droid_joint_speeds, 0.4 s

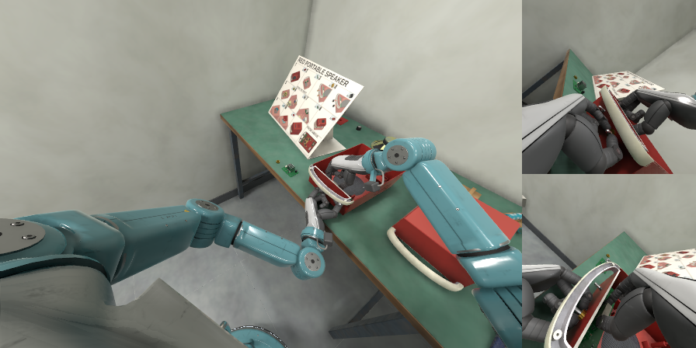R joints 72 9 -51 71 59 -70 -17, 615 9 50, 1 1 -100, 48 87 1, 8, tips 14 32 123, 15 66 125, 7 45 63. L joints 54 10 -91 84 128 86 19, 580 -4 41, 85 -52 11, -53 -85 5, 1, tips 19 -37 106, 19 -61 108, 6 -45 63. Torso joints 205. Base. Head 29 46. Camera 181 38 479, 61 33 -72, 48 -88 0

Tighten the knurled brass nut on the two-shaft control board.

[0.00, 0.00, 0.00, 0.00, 0.00, 0.00, 0.00, 1.00, 0.000, 0.000, 0.000, 0.000, 0.000, 0.000, 0.000, 0.000, 0.000, 0.00, 0.00, 0.00, 0.00, 0.00, 0.00, 0.00, 0.88, -0.002, 0.025, 0.003, -0.002, -0.019, 0.000, 0.000, 0.003, 0.008, 0.000, 0.000, 0.000, 0.000, 0.00, 0.00]
